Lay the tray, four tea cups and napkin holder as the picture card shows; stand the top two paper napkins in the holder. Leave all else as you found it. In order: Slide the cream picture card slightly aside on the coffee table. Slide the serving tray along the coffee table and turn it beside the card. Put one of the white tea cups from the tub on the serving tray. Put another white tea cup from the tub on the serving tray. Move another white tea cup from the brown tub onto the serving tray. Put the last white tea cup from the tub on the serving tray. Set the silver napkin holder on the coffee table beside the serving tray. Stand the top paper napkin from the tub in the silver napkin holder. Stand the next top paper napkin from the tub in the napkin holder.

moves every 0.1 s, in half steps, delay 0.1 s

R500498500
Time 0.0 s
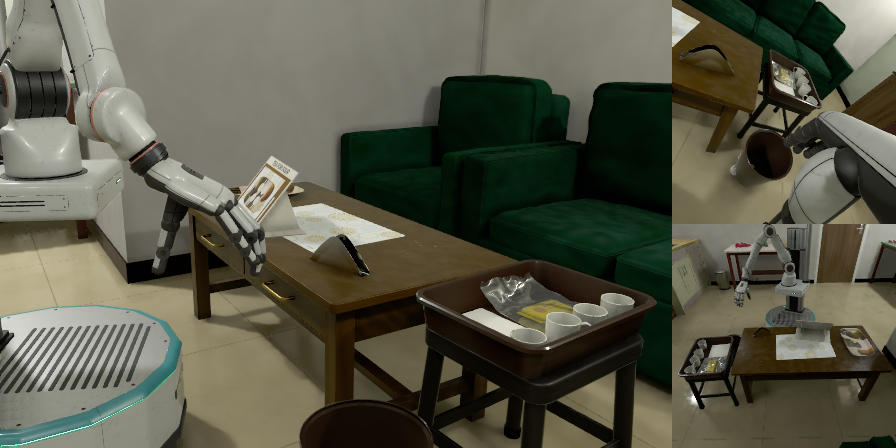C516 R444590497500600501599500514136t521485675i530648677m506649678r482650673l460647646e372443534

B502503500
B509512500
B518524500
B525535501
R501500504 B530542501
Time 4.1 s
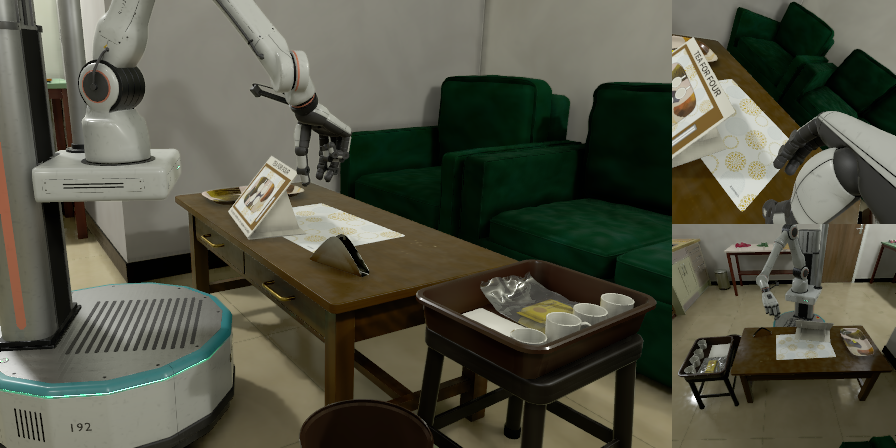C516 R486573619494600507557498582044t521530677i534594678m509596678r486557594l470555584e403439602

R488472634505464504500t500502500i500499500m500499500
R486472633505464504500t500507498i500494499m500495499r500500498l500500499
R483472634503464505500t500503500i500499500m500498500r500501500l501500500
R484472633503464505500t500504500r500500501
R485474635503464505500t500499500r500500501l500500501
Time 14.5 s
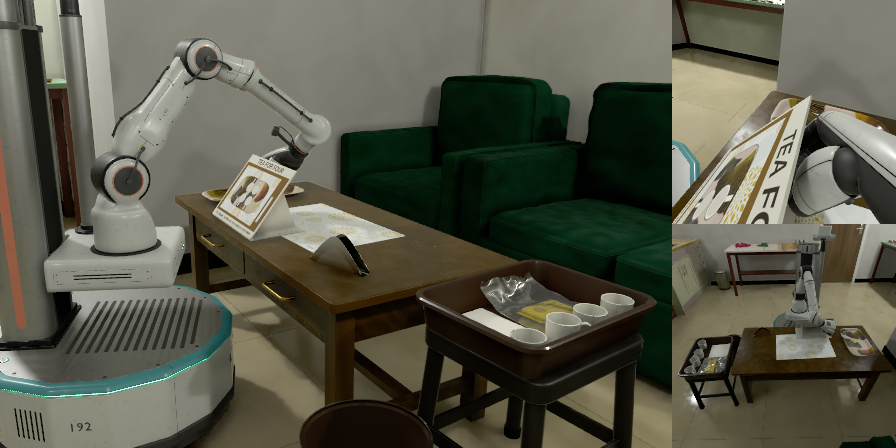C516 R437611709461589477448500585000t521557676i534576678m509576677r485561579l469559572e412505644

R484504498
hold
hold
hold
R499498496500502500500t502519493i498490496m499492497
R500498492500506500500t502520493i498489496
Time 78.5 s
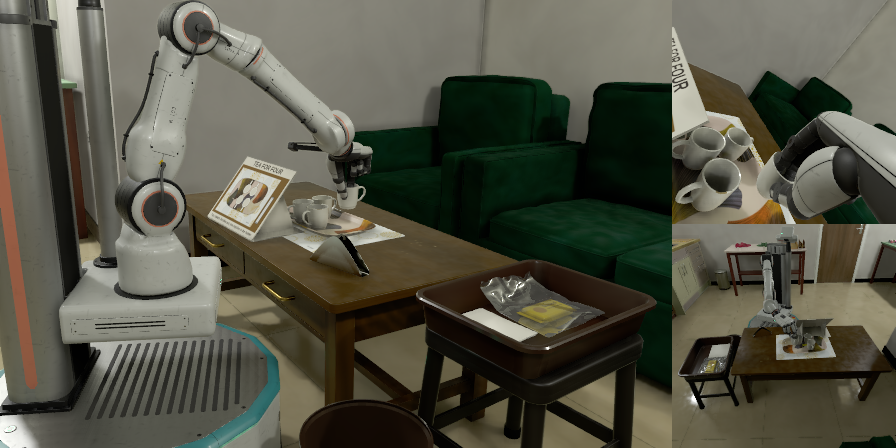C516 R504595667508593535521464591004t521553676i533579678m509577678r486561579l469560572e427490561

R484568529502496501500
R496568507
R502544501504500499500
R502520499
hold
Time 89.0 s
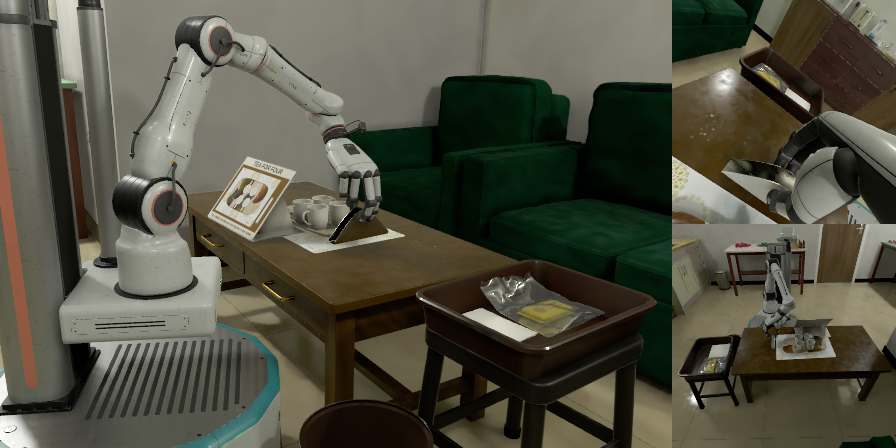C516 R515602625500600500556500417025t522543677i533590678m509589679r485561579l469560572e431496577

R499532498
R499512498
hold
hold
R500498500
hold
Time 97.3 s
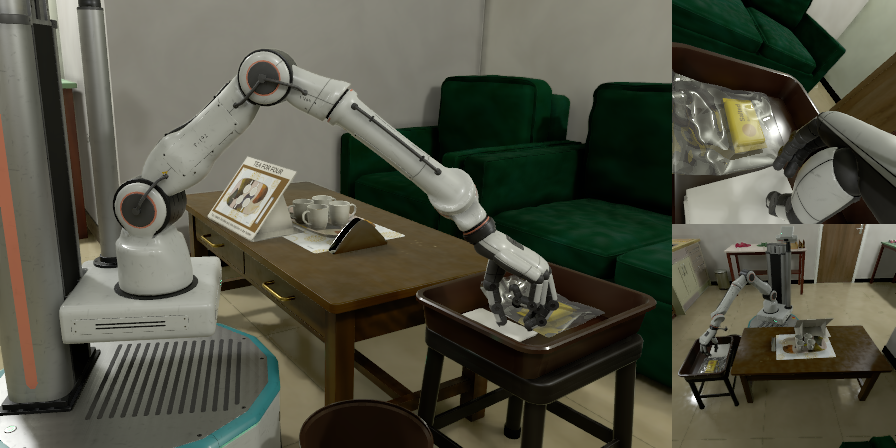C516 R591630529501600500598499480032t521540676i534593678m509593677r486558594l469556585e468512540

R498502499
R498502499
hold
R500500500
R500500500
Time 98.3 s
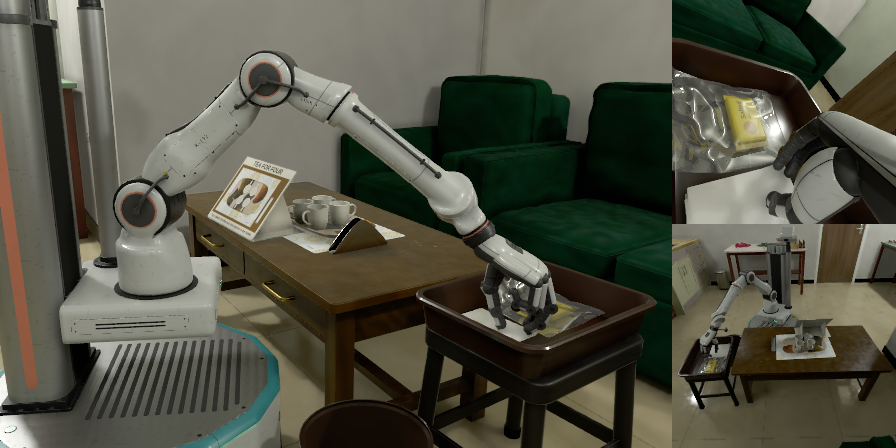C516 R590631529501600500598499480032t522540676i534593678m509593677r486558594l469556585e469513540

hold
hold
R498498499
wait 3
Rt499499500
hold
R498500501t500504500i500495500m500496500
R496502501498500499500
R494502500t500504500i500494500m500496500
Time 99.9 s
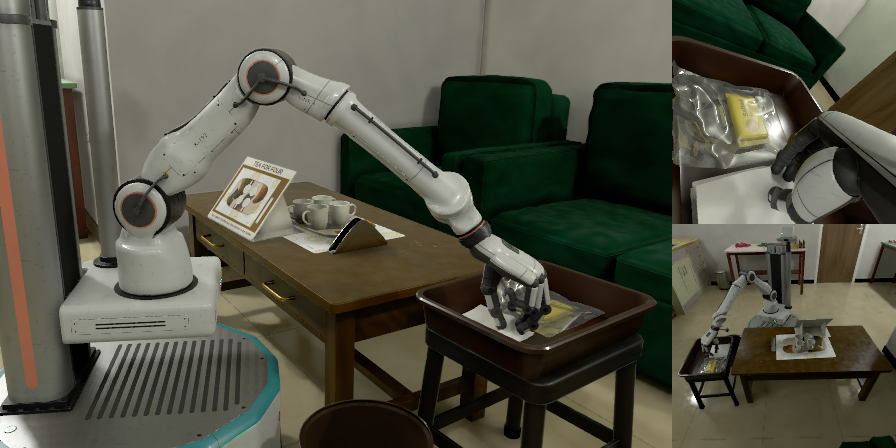C516 R589632529501600499598498480016t522548676i534584678m509585678r486558594l469556585e468512540

R496502499t501509497i499493498m500496498r500500496l501501496
R496500499t501509497r500500496
R498498499r500500496l501501496
R500496500t500501500i500499500r500500496l501501497
Rr500501496l501501497
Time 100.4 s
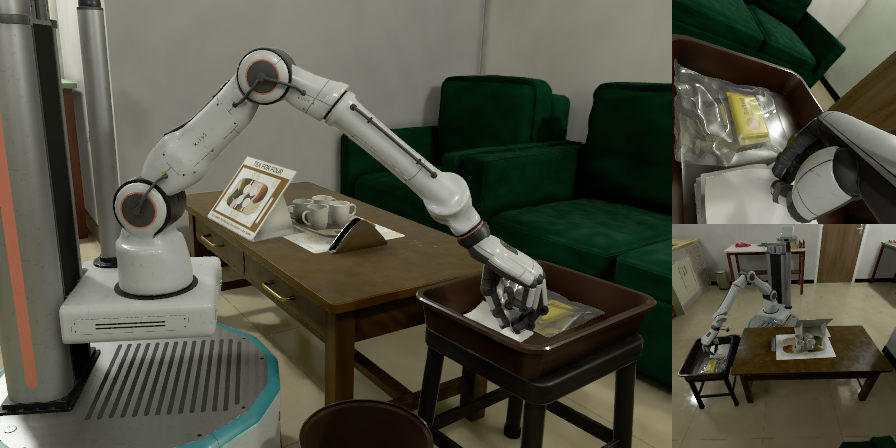C516 R588632529501600499598499480001t522557673i533578676m509581676r486558589l470557580e468511540

Rt500499501m500500501r500501496l500501497
Rt500498501r500501496l500501497
Rt499497501i500501501m500501501r500501496l500501497
Rt499497501r499502498
Rt499494502i501506501m500503501r500498511l501497510
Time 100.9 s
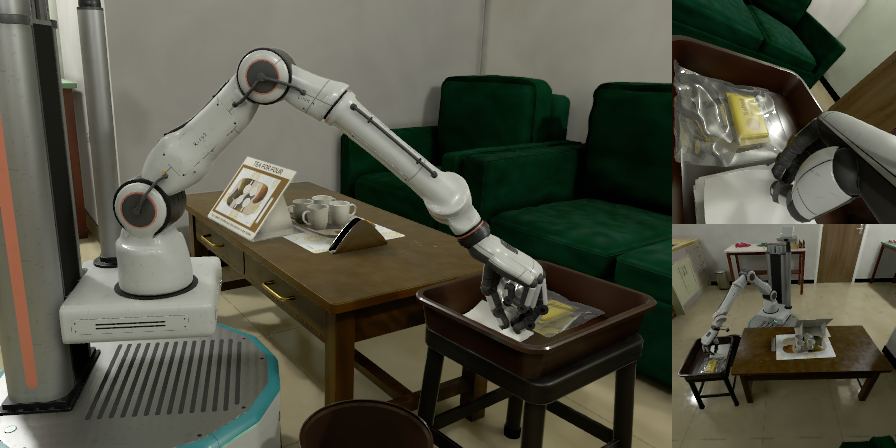C516 R588632529501600499598499480003t522555675i533578677m509581677r486559583l470558575e468511540

Ri501506501r500498512l501497510
hold
Rl500500502
Rt500498501
hold
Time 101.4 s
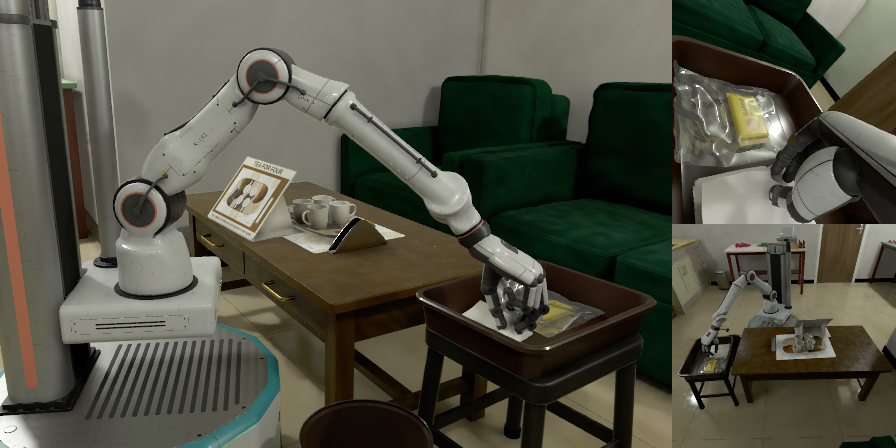C516 R588632529501600499598499480013t521550676i534584678m509584678r486557594l470556585e468511540

Rt500498501
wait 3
Rt500506500i500494500m500496500
hold
Rt500507499i500494499m500495500
Rt500506499i500494499m500495500
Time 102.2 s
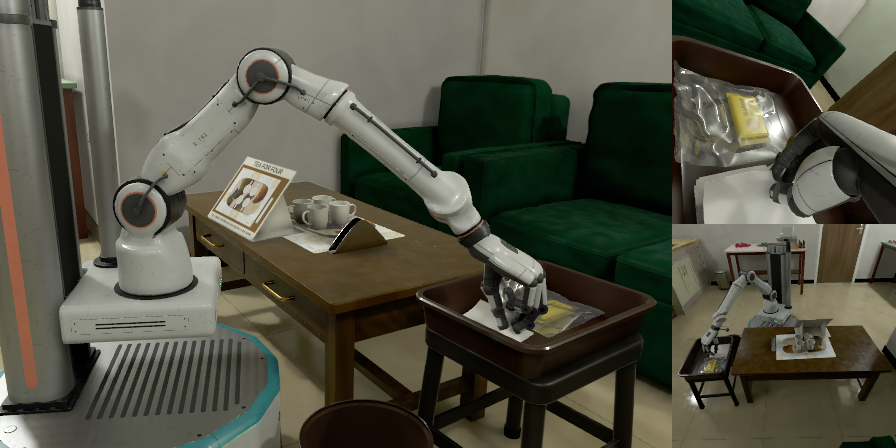C516 R588631529501600499598499480004t521554677i534579678m509580678r486557594l470556585e467511540

Rt500505500i500495500m500495500
Rt500504500i500496500m500495500
Rt500505500i500495500m500495500
Rt500506499i499495499m500495500
Rt501505498i499497498m500498499
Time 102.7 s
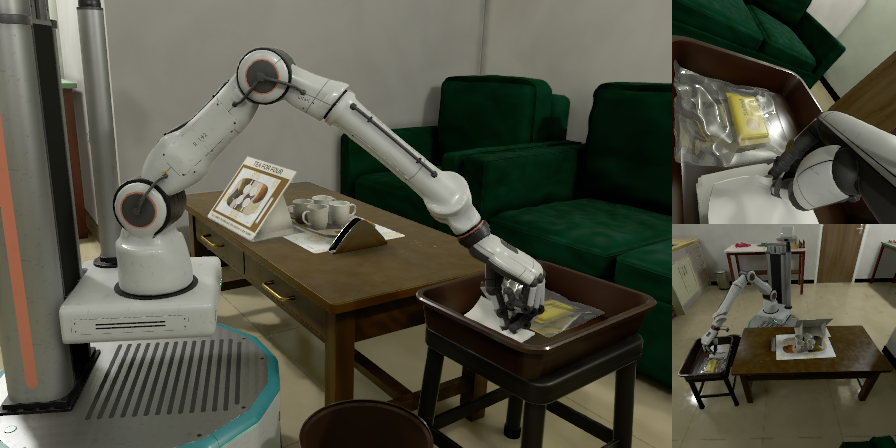C516 R588631529501600499598499480000t521558678i535574679m509573678r486557594l470556585e467511540

Rt501511497i498494498m499496498r500500497l500500498
Rt502516495i497491497m499494497r500500496l501500496
Rt502516495i497490497r500500496l501501496
Rr500500496l501501496
Rr500500496l501501496
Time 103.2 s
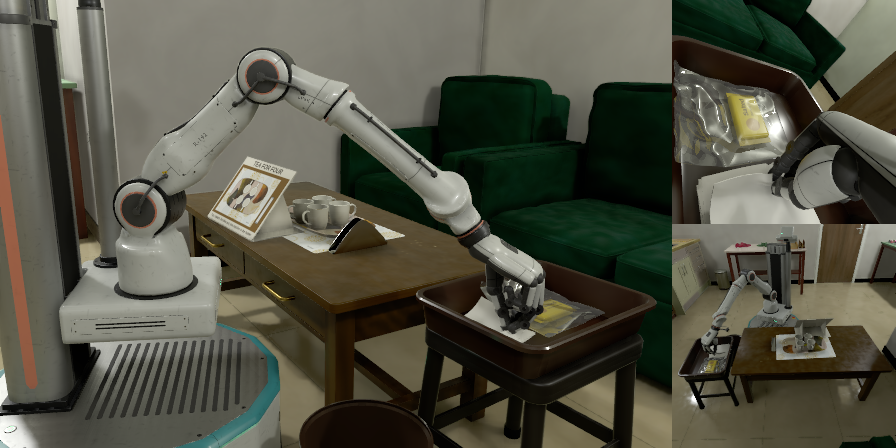C516 R588632529501600499598499480000t520559677i535573679m509571678r486557589l470556581e467511540

Rr500501496
Rr500501496l500501497
Rr499501496l500501497
Rr499501496l500501497
Rl500501497
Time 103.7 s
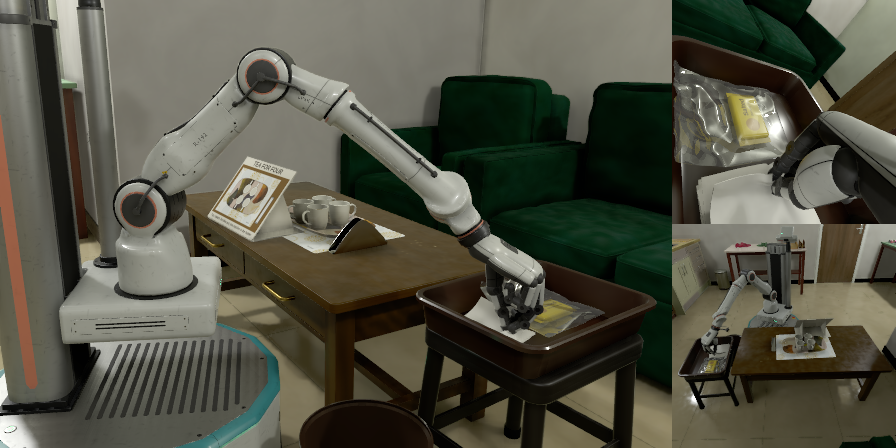C516 R588632529501600499598499480000t520559677i535573679m509571678r486558583l470558575e467511540

Rr500502498
R498496499r500502498l500501498
R498490499
R500480500r499502499
R500472500
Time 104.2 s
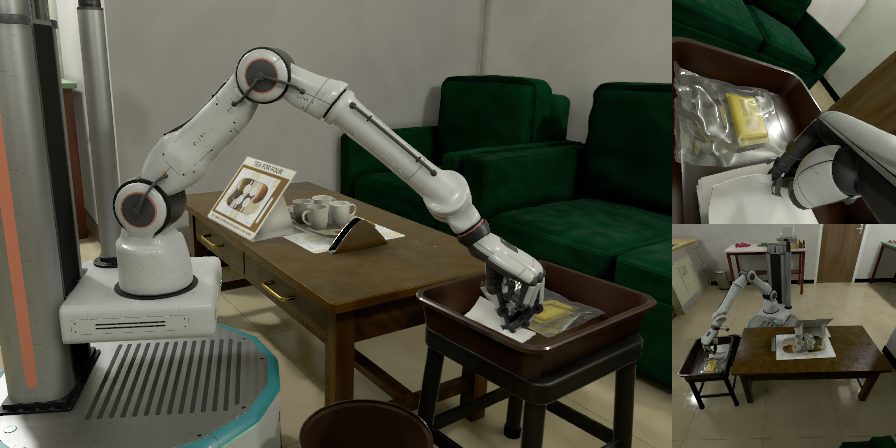C516 R588630529501600499598499480000t520559677i535573679m509572678r486560580l469559572e467511540

R500466500
R498464499
R500462500
R500466500
R500474500
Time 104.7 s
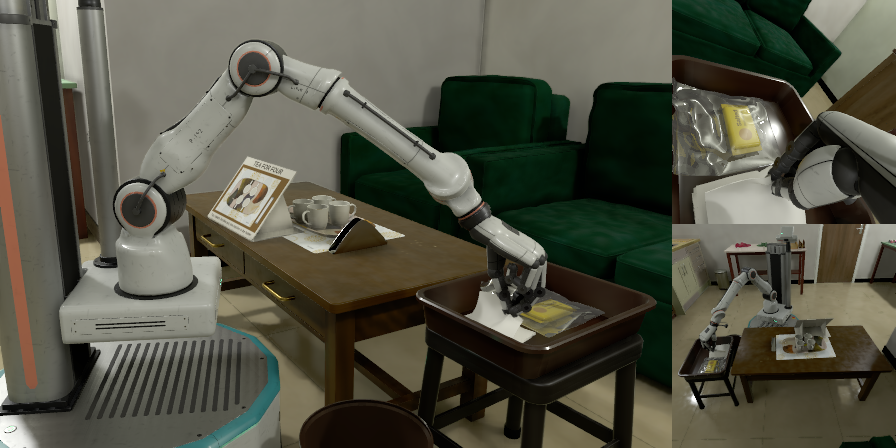C516 R588622529502600499598498480000t520559677i535573679m509572678r485561580l469559572e464508540

hold
hold
R498498501
hold
hold
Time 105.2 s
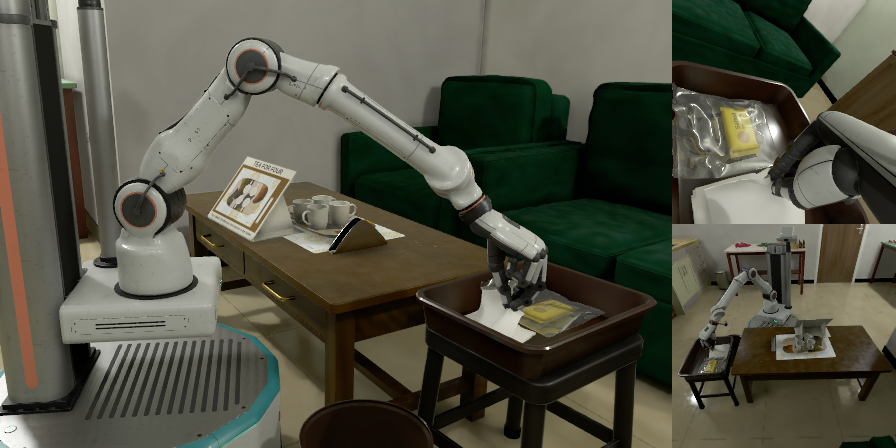C516 R588619529501600499598499480000t520559677i535573679m509572678r485561580l469559572e463507541

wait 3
R501514498
R501528498
R498536499
R498532499
R498532499
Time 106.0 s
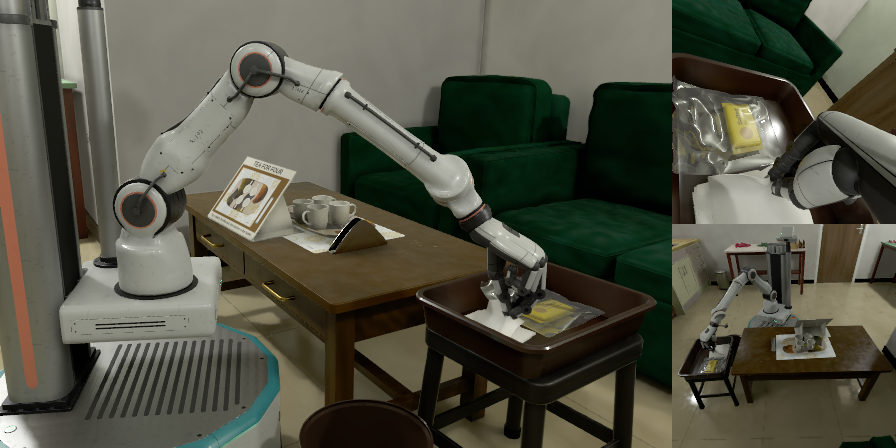C516 R588624529501600499598499480000t520559677i535573679m509572678r485561580l469559572e465509540

R500528500
R500516500
hold
hold
hold
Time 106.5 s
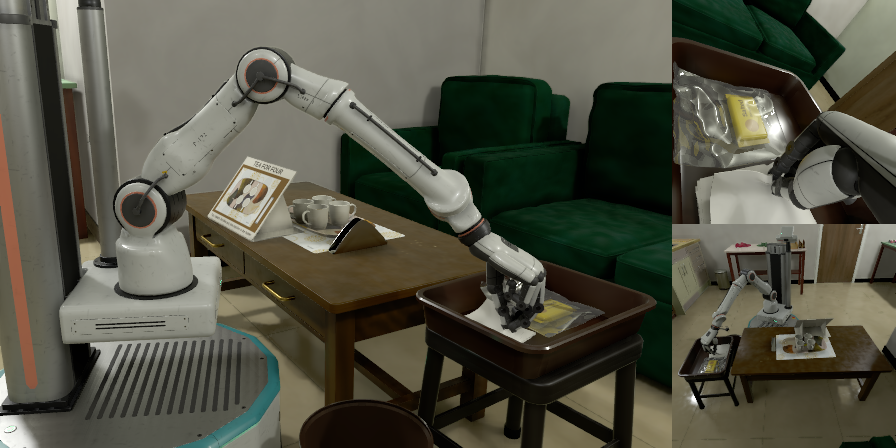C516 R588630529501600499598499480000t520559677i535573679m509572678r485561580l469559572e467511540

R498498501
Rt502513496i498493498m500496498r500500501l501500501
R500498500t502501498i500506501m500506499r500500504l500500504
R502498499t502491499i500512500m500511501r501495508l501498507
R502498499t502490499i500515499m500516501r501494509
R502498499t500483501i499514499m500514501r500498509l500498504
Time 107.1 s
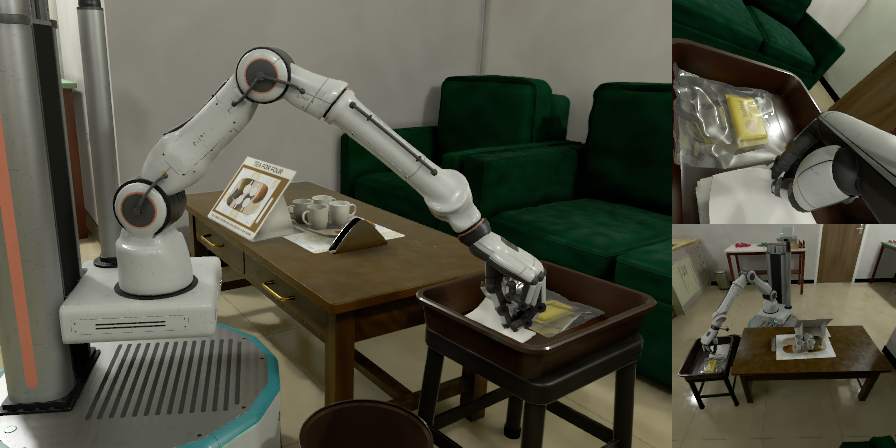C516 R588630529501600499598499480000t522558676i534578679m509577677r486559584l469559576e467511540

R502498499i499508499l500499502
R502498499r500501502l500500502
R502498499r500500501l501500502
Rm500500499r500500501l501500502
R500498500l500500502
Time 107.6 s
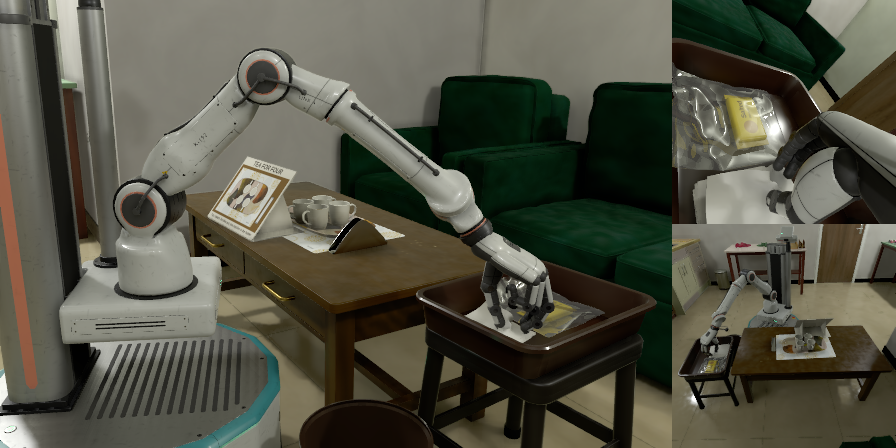C516 R589631529501600499598499480028t522542677i533591678m509591678r486557593l469557581e468512540

Rl500499502
hold
Rl501499501
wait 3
R498496501
R496498501
R498500499
R500502500
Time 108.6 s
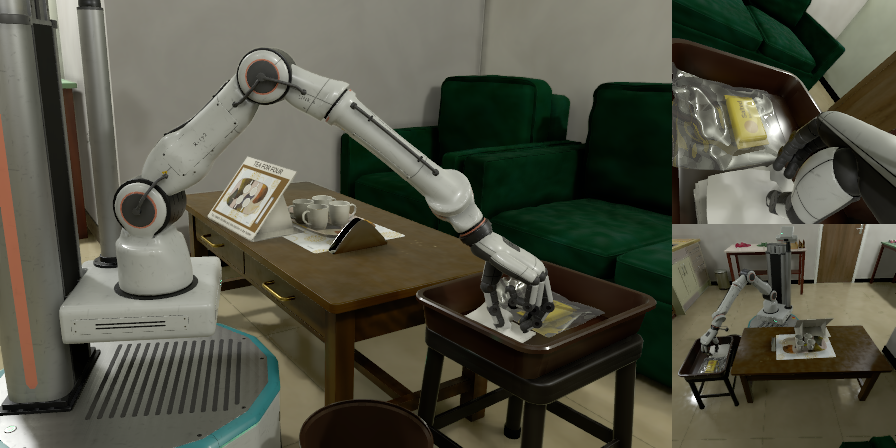C516 R589631529501600499598499480029t522542677i533592678m509591678r486557594l470556584e468511540

R500502500
R498502499
hold
R498500499
R500502500
hold
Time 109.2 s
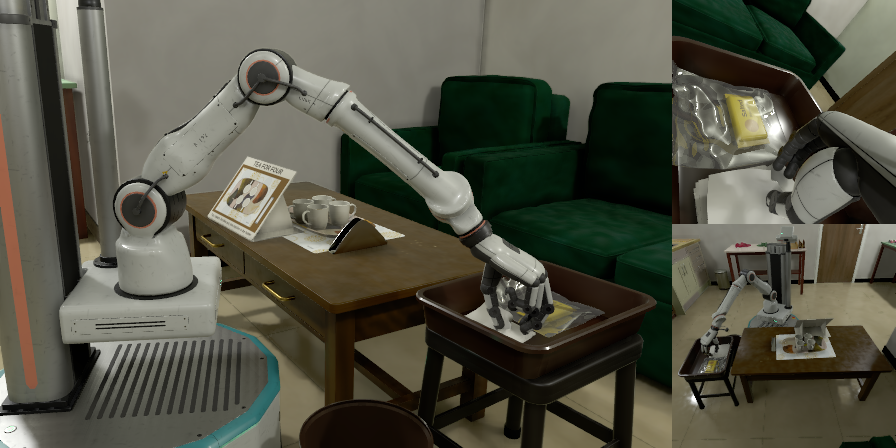C516 R589631529501600499598499480028t522542677i533592678m509591678r486557594l470556584e468512540

R500498500t499500499
R498498499
hold
Rt499500500
hold
Rt500500501
Rt500499501
R498500501499500502500t500504500i500496500m500496500
R496502501501500502500t500505500
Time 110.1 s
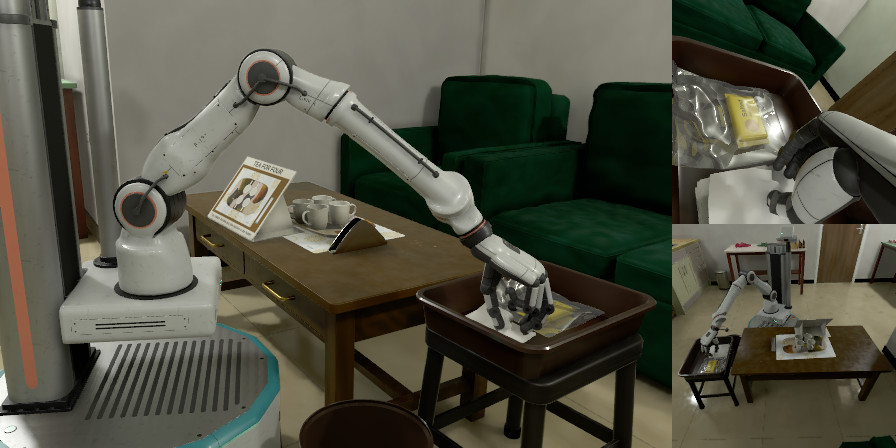C516 R589631529501600499598499480028t521542677i533592678m509591678r486557594l470556584e468512540

R494504500t500505500i500496500m500496500
R492502500t501504500i500496500m500496500
R491502502t500504500i500496500m500496500
R491504502i500499500m500499500
R494502500t501507498i499497499m500497499r500500497l500500498
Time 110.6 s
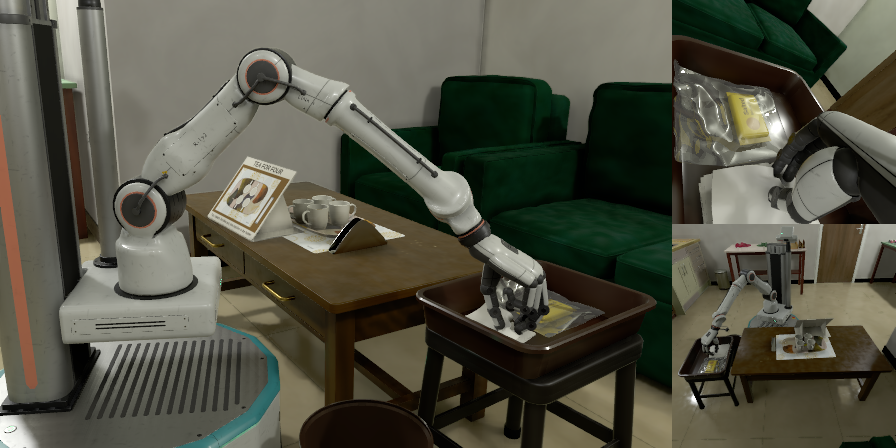C516 R588632529500600500598500480015t521548677i534585678m509585678r486557594l470556584e468511540

R496500501t501511497i499495498m500495498r500500496l501500496
R498498499r500500496l501501496
Rr500500496l501501496
Rr500500496l501501497
Rt500499500r500501496l500501497
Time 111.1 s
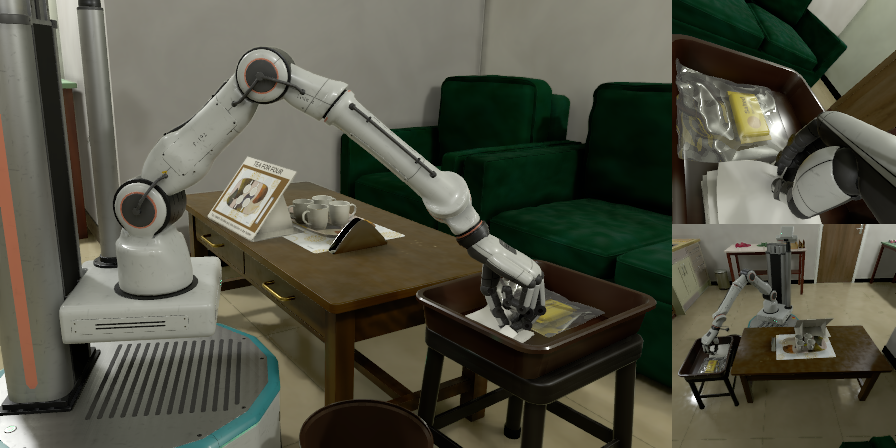C516 R587632529500600500598500480000t522560674i533580676m509580676r486557589l470556580e467511540

Rt500498501i500500501m500501501r500501496l500501497
Rt500496501r500501496l500501497
Rt500496501i501501501m500501501l500501497
Rt500496501r499502499l500500499
Rr499501501l500499502
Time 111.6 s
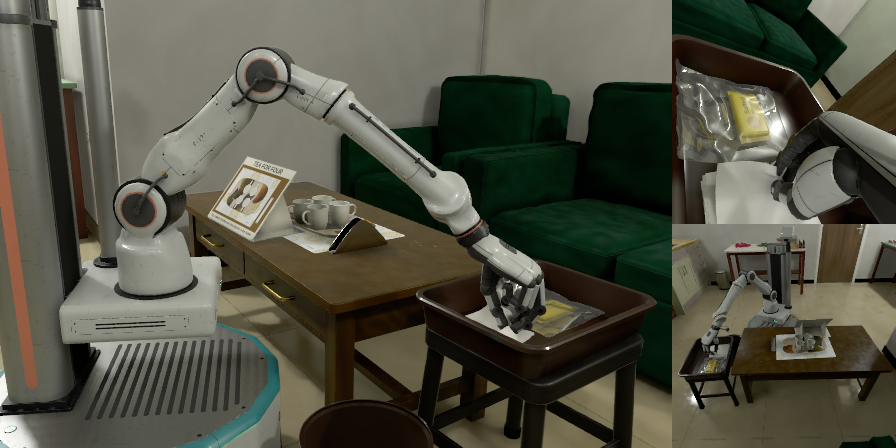C516 R587632529500600500598500480004t522556675i533581677m509581677r486558583l469558574e467511540

Rt500498501i500501500m500501500r500500503l501499504
Rt500502500i500499500m500499500r500499504l501499504
Rt500507498i499497499m500497499r500500501l501500501
Rt501509497i499496499m500496498r500501497l500501497
Rt501507498m500497499
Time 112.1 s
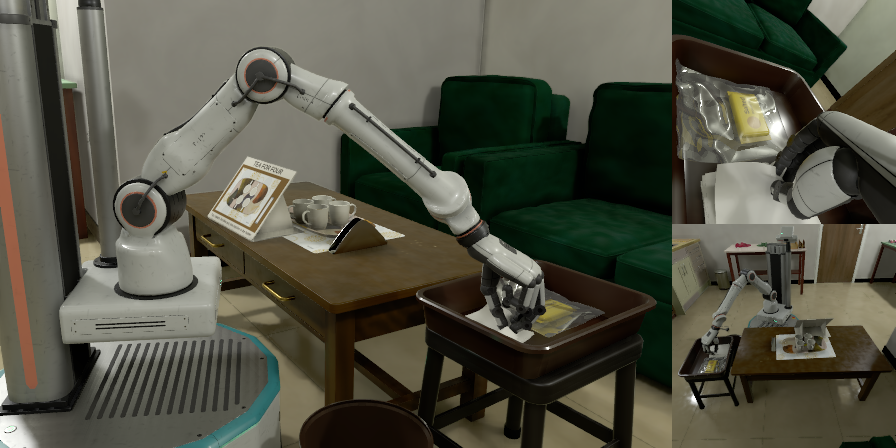C516 R587632529500600500598500480000t522558674i533579677m509579676r486559586l470557578e467511540

Rr500501496l500501497
Rr499501497l500501498
Ri500497499m500498499r499501497l500501498
Rt500505498r499502498
hold
Rr500501499
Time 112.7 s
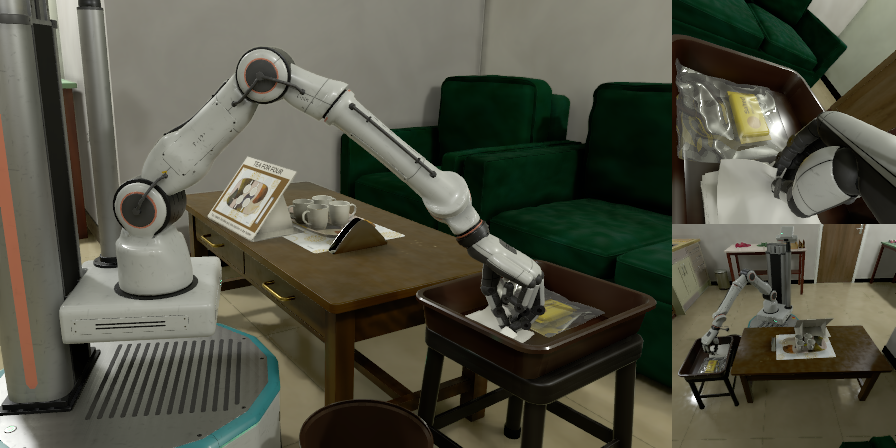C516 R587632529500600500598500480000t522560674i533579677m509578676r485561580l469559573e467511540

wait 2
R499494502t500505499
R499486502
R498478499
R499472498i499496499m499497499
R498468499
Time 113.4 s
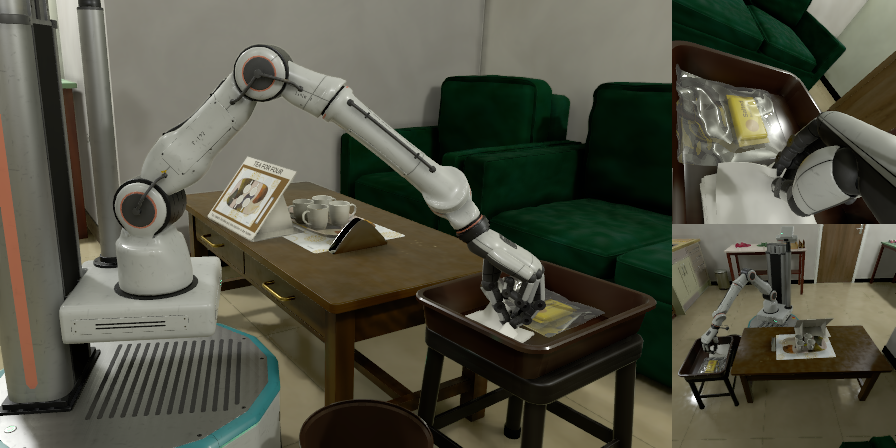C516 R587629529500600500598500480000t522560674i533579677m509578676r486561580l469559573e466510540

R500462500
R500462500
R500468500t501506498
R498478499
hold
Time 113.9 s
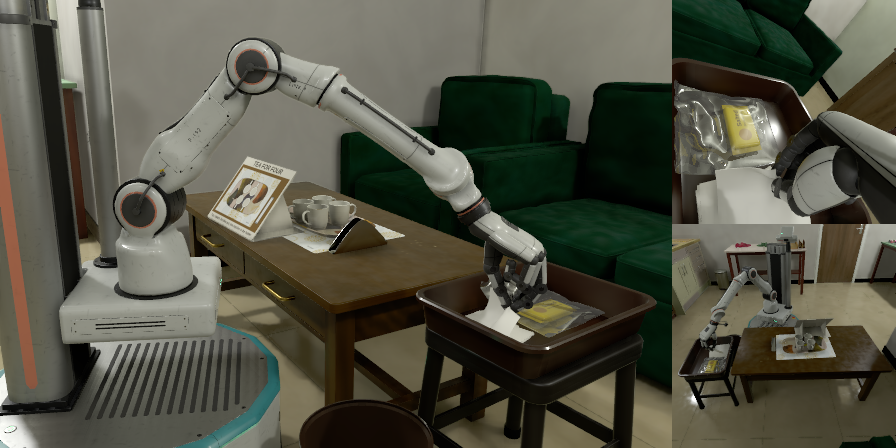C516 R587620529500600500598500480000t522560675i533579677m508577676r486561580l469559573e463507540

R500496500
hold
hold
hold
R498502499
R498514501
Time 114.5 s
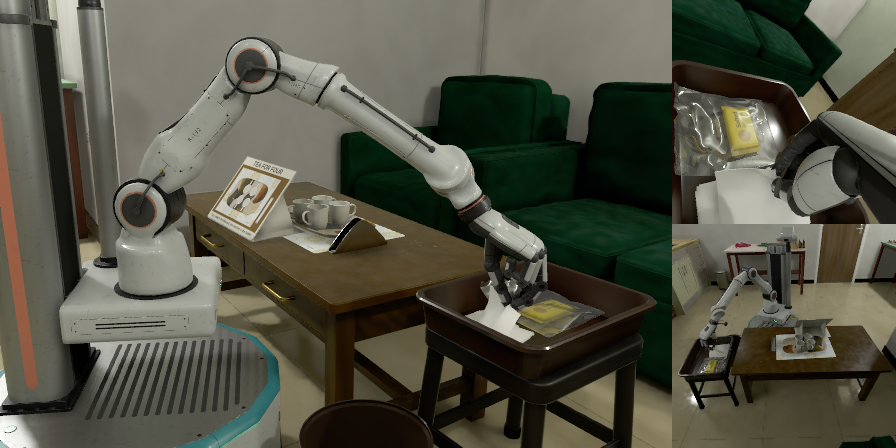C516 R587619529500600500598500480000t522560675i533579677m508577676r486561580l469559573e462507540

R498526501
R496534501
R496534499
R496534499500500500500
R498530501
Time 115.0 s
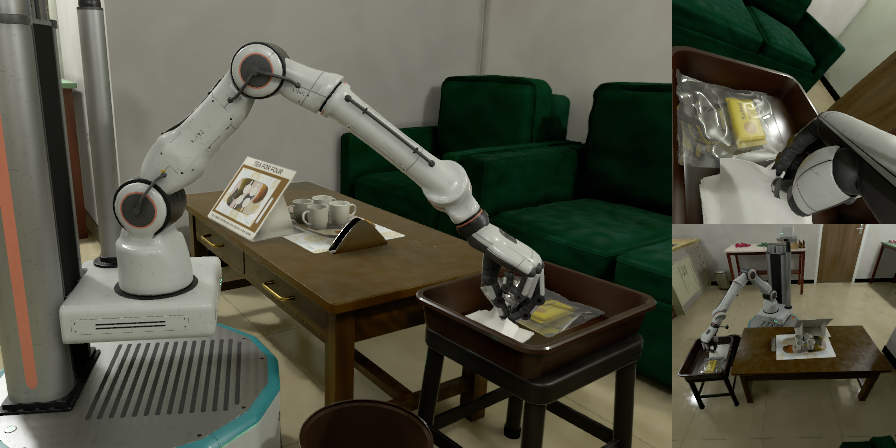C516 R586627529500600500598500480000t522560675i533579677m508577676r486561580l469559573e465509540

R498516501500500500500
hold
hold
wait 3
R502498499t500503499i499498499m500499500r500500501
R505498497t500494500i500504500m501506501r500497504l501498505
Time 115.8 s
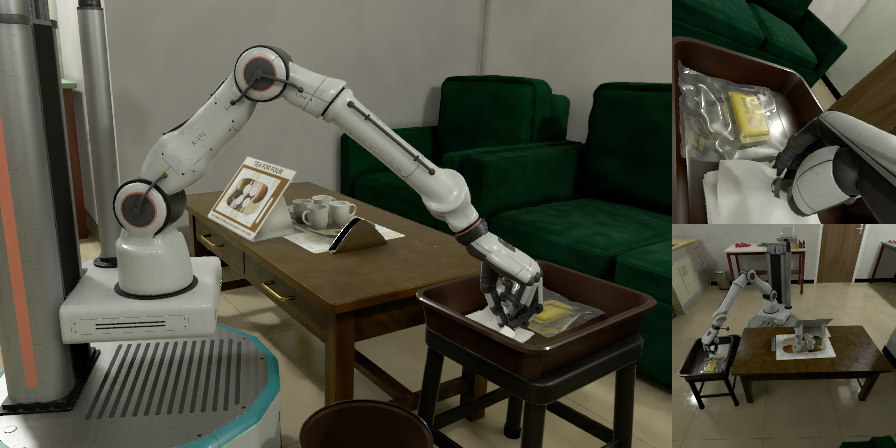C516 R586631529500600500598500480000t522560675i533579677m508577676r486561580l469559573e466510540

R505498497t499484502i501511501m501513502r500495508l502497510
R504498499t499481502i501513501m500514501r500497512l501498506
R506498500m500509501
R506498500i500503500r500501505l500500502
R504498499
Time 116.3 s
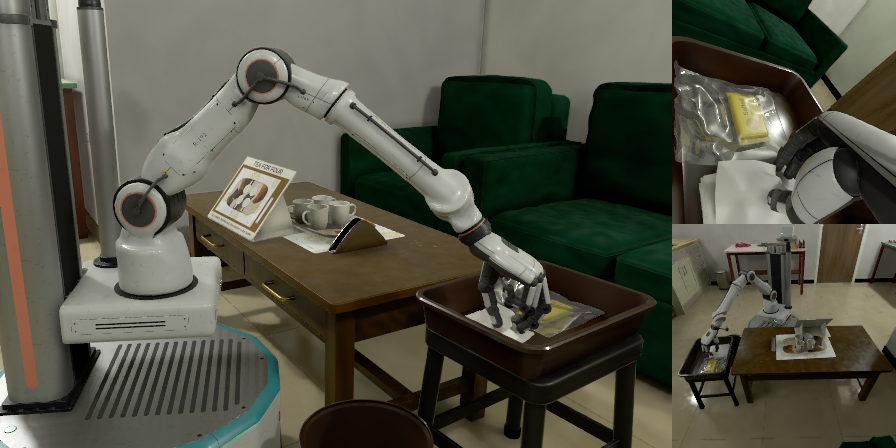C516 R588631529499600500598501480028t521542676i534591678m509591678r486557592l469556580e467511540

R504498499l500500502
R504498499l501500502
hold
R500500500l501499502
R498504499
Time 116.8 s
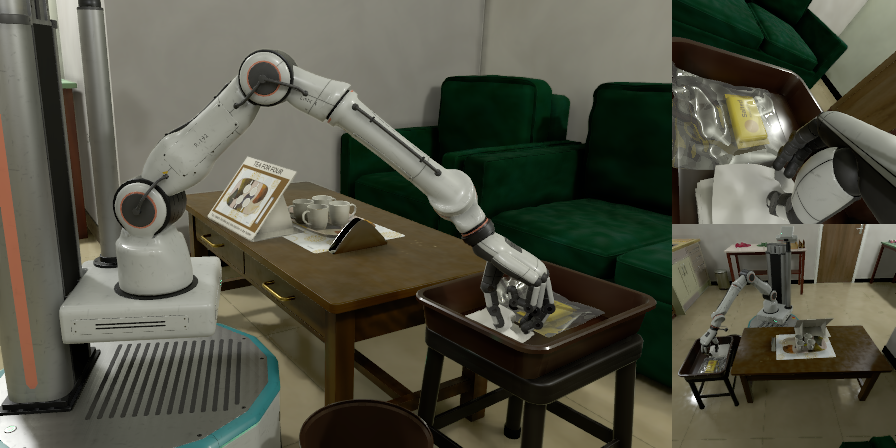C516 R589631529500600500598500480030t521541676i534592678m509592678r486557594l470556584e468512540

R498504499
R500504500
hold
hold
R498502499t501500500
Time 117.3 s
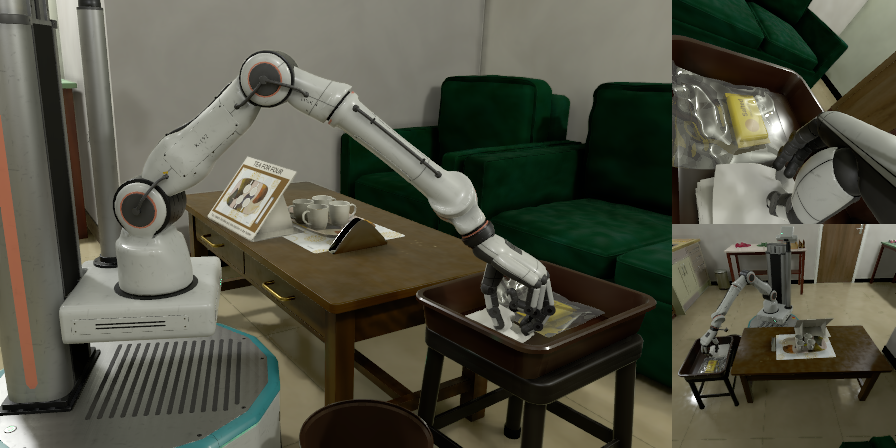C516 R589632529499600500598501480030t521541676i534592678m509592678r486557594l470555585e469513540

hold
Rt501502500i500498500m500497500
R496502501t500504500i500496500m500495500
R494504500i500496500m500495500
R491504502t500504500i500495500m500495500
R491504502t500504500i500495500m500496500
R491504502
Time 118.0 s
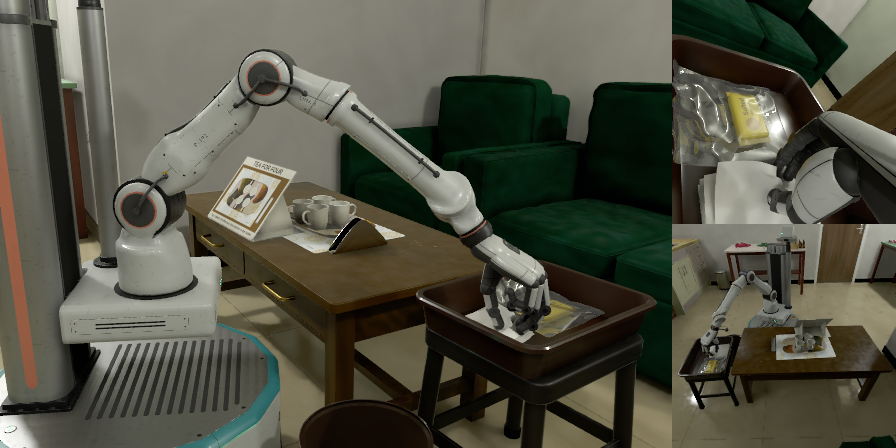C516 R588632529500600500598500480020t521545676i534586678m509586678r486557594l470555585e468512540

Rt500503501
R496504501t501500500m500498500
Rt501505498i499496499m500496498r500500498l500501498
R496504499t501510497i499494498m500493497r500500496l501500496
R496500499t501508498i499495499m500495498r500500496l501501496
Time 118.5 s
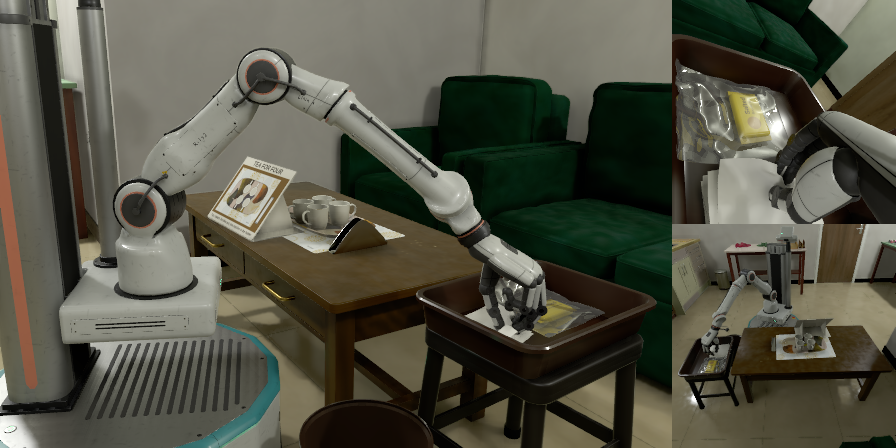C516 R587632529500600500598500480010t521550675i533582677m509581677r486557593l470556583e468512540

Rr500500496l501501496
Rr500500496l501501496
Rt500499501m500500501r500501496
Rt500497501i500501500m500501501r500501496l500501497
Rt500496501m500501501l500501497
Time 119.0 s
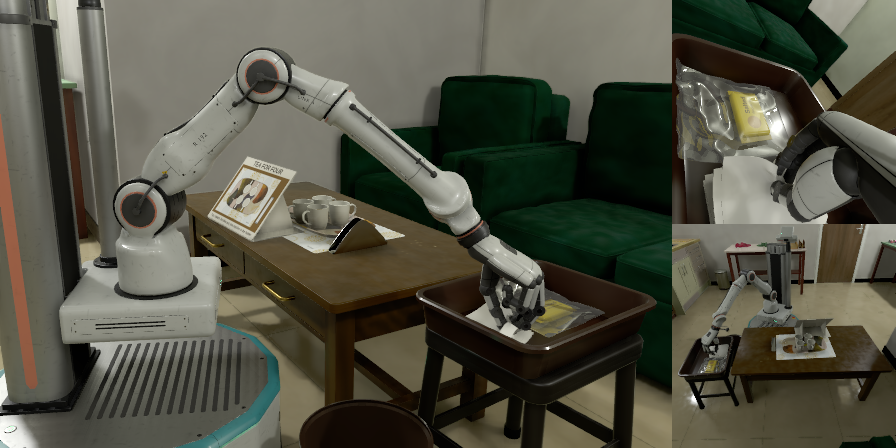C516 R587632529500600500598500480001t522556674i533578677m509578676r486558586l470557577e467511540

Ri501501501r499502498l500500499
Rt500497501m500501501r499501501l500499502
Rt500497502r500500503l500499503
Ri500501500r500499504l501499504
Rr500499504l501499503
Ri500500501m500499500r500500503l501499503
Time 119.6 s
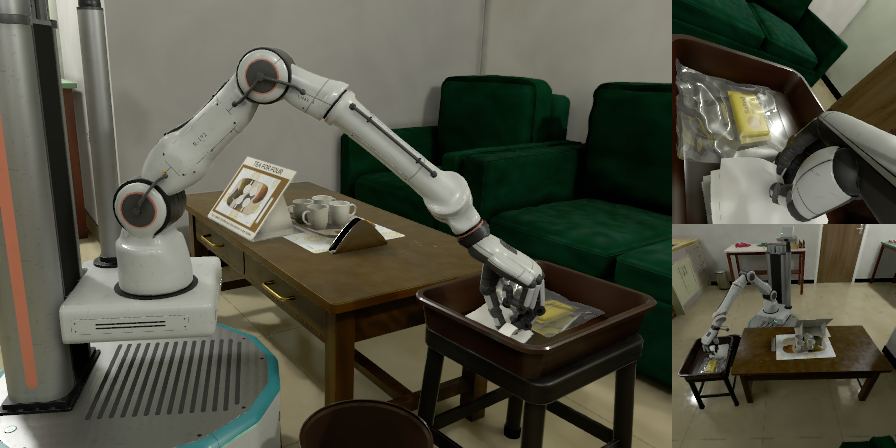C516 R587632529500600500598500480005t522553676i534579678m509579677r486558587l469557579e467511540

Ri500499500r500500503
Ri500499500l500500502
Rt499499500i500499500
Rr500500501
Rl501500501
Rt500501500i500499500m500499500
Rt500505499i499497499m500497499r500500499l501500499
Rt501509497i499495498m500495498r500500496l501501496
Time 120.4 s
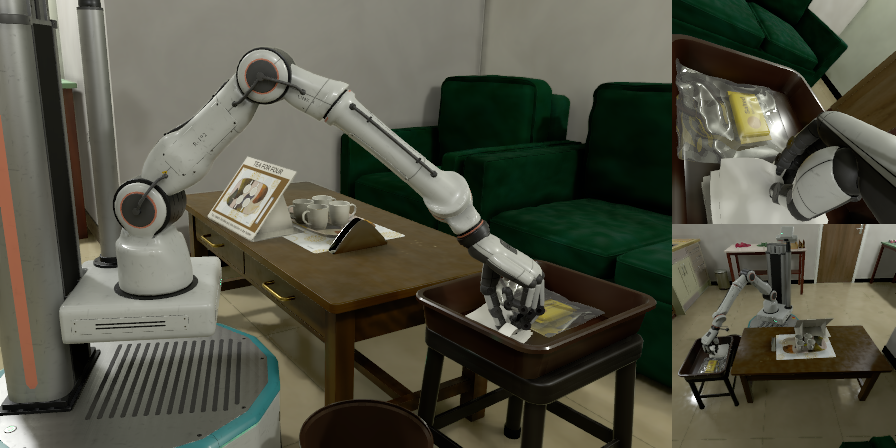C516 R587632529500600500598500480003t522553676i533578678m509577677r486558592l470556583e467511540

Rt501510497i499494498m499495498
R500500500r500500496l501501496
Rr500501496l500501497
Rm500497499r500501496l500501497
Rr499501496l500501497
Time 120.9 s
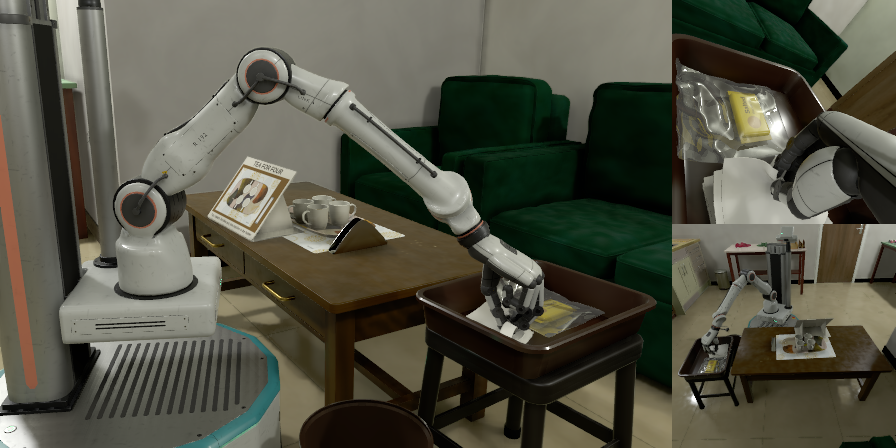C516 R587632529500600500598500480000t522557675i533575677m508574676r486558585l470557577e467511540

Rm500496499r499501496l500501497
Rl500501497
Rt501508498r500502497l500501498
hold
R500498500
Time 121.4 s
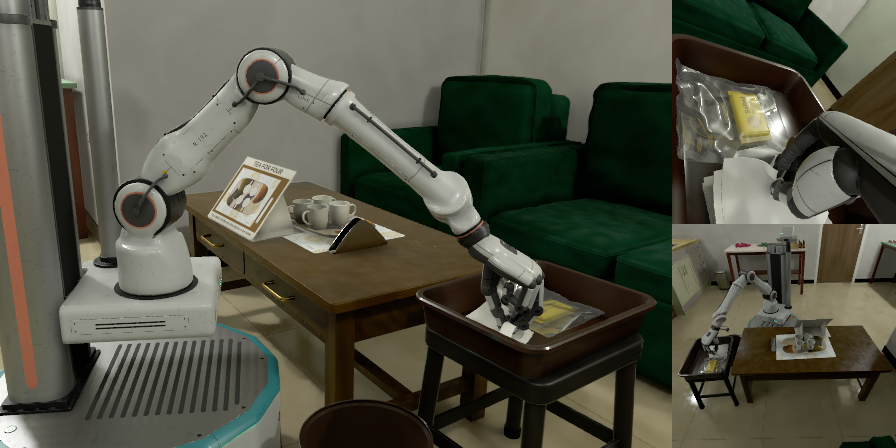C516 R587632529500600500598500480000t522557675i533575677m508574677r486560580l469559573e467511540

R500492500t501509497i499495498m500496498
R500482500
R500472500
R498466499
R498464499
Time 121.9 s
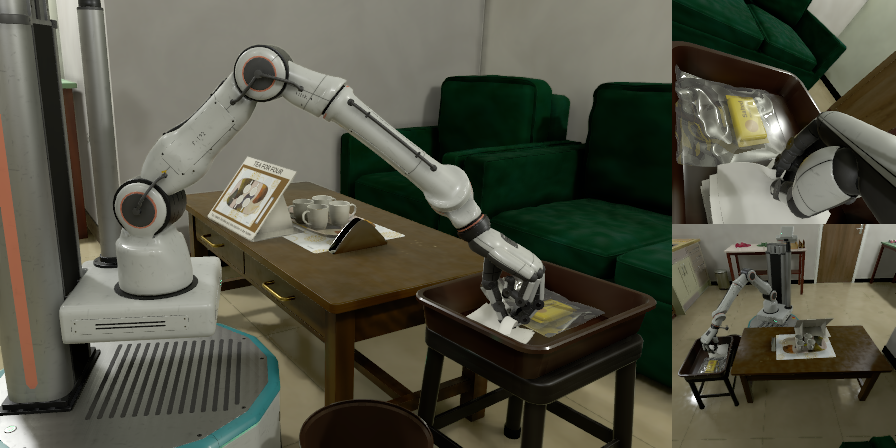C516 R587628529500600500598500480000t522557675i533575677m509574677r486561580l469559573e466510540

R500464500
R500466500
R500472500
R500482500
hold
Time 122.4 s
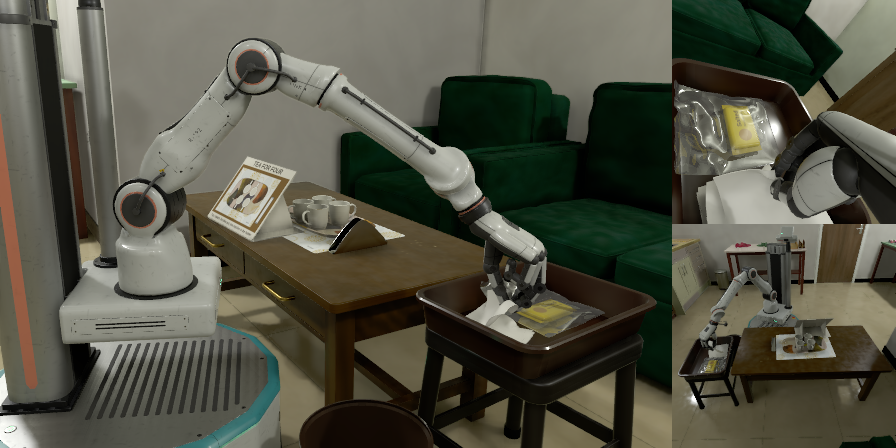C516 R587620529500600500598500480000t522557675i533575677m509574677r486561580l469559573e463507540

hold
R496480501
R496460501
R496448501
R494450500
